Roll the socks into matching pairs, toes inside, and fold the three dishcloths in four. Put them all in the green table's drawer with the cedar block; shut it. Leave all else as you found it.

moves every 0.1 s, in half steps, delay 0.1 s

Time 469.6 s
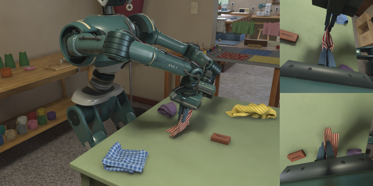C521 R541625491485598516418478553004e486542456 L555620513447565446418479554003e571581616

R526534481502500511500 L527534482512502507500
R527530480503498512500 L528532484510500508500
R527528482505498511500 L526530485510500508500
R522524483506500513500 L523526487511500509500
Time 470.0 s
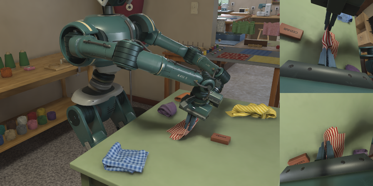C521 R547632487476595519420470552004e493550462 L561627509443566451420470552003e570583606

R514518488505500511500 L516518492511502509500
R507508493502500506500 L508510497
R502502496499500503500
hold
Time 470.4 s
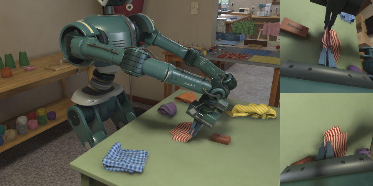C521 R549635486470593522422463551004e496555466 L564630507439565455423463551003e569583601

L501500502
hold
R499500498500500500526 L501500502501498502522
hold
